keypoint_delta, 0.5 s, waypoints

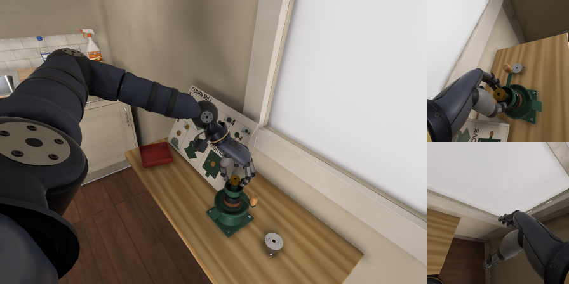R 328 112 124, 0 100 0, 94 0 34, 96, tips 15 -12 123, 21 106 124, 4 106 125, -13 107 122, -28 104 102. L 87 482 479, -1 100 0, -97 -1 23, 36, tips 15 -21 124, 24 -72 125, 6 -73 125, -10 -40 66, -21 -40 59. Camera 661, 3 59 81, 100 -5 0

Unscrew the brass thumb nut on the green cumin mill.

R500500500 L501499499528501542472501459t500499500i500500500m500500500r500500500l500500500
